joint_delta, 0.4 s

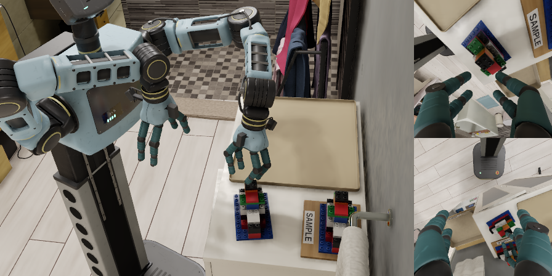R joints 157 28 -124 117 -36 77 153, 338 -85 285, 0 0 -100, 0 100 0, 112, tips 19 -66 131, 19 66 131, -19 66 131, -19 -66 131. L joints 103 26 -98 86 -68 77 47, 492 23 164, -6 -26 -96, 98 -19 -1, 39, tips 18 28 131, 19 -27 131, -19 -27 131, -19 27 131. Torso joints 796. Base. Camera 984 -759 1062, -47 61 -64, 83 55 -8

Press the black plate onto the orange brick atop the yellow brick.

L550568527601528536547511t500505500i500494500m500493500r500507500 B500500500
